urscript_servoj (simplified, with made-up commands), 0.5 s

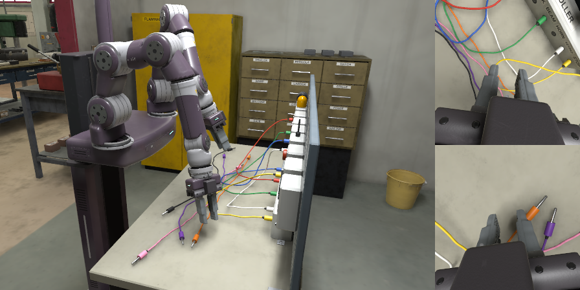R joints 4 12 54 99 -93 12 127, 408 -260 68, 24 -22 -94, -64 -77 2, 27. L joints -45 17 12 119 -52 29 134, 387 -17 207, 42 12 -90, 63 -75 20, 27. Torso joints 722. Base. Camera 634 -1025 591, -24 91 -35, 96 27 2
right: servoj([0.0704, 0.2154, 0.9415, 1.7323, -1.6270, 0.2082, 2.2185])
right: rq_move(181)
left: servoj([-0.7838, 0.3022, 0.2014, 2.0784, -0.9144, 0.4994, 2.3321])
left: rq_move(182)
set_torso([0.722])
set_base([0.000, 0.000, 0.0000])

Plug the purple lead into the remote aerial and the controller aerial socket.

right: servoj([0.1026, -0.1763, 1.3611, 1.6984, -1.7275, 0.2673, 2.5103])
left: servoj([-0.6527, 0.3238, 0.1953, 2.2763, -1.1278, 0.4607, 2.7077])
set_base([0.000, 0.000, 0.0001])
